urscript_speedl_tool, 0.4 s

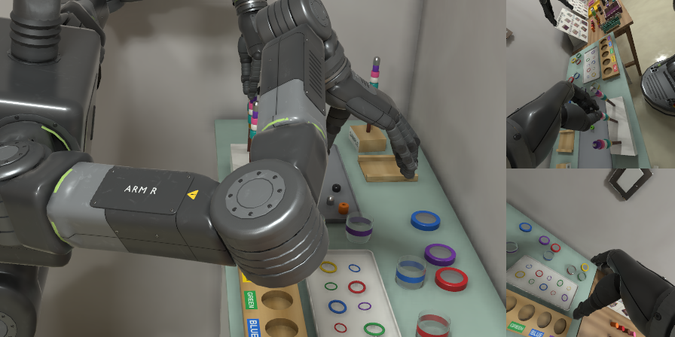R 165 529 987, 0 100 0, 100 0 7, 96, tips 15 -12 123, 21 106 124, 4 106 125, -13 107 122, -28 104 102. L 29 621 1425, 0 100 -1, -42 0 91, 0, tips 26 -40 123, 25 -55 127, 5 -49 123, -10 -42 59, -21 -41 53. Base. Camera 1584, 2 48 88, 100 -4 0

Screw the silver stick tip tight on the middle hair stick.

speedl(in_tool([0.000, 0.000, 0.000, 0.00, 0.00, 0.00]), a=5) # right
rq_move(0) # right
set_thumb([0.000, 0.000, 0.000]) # right
set_index([0.000, 0.000, 0.000]) # right
set_middle([0.000, 0.000, 0.000]) # right
set_ring([0.000, 0.000, 0.000]) # right
set_little([0.000, 0.000, 0.000]) # right
speedl(in_tool([0.000, 0.001, 0.005, 0.00, 0.00, 0.00]), a=5) # left
rq_move(255) # left
set_thumb([0.003, 0.000, -0.001]) # left
set_index([0.000, 0.000, 0.000]) # left
set_middle([0.000, 0.000, 0.000]) # left
set_ring([0.000, 0.002, 0.002]) # left
set_little([-0.001, 0.001, 0.003]) # left
set_base([0.000, 0.000, 0.000])
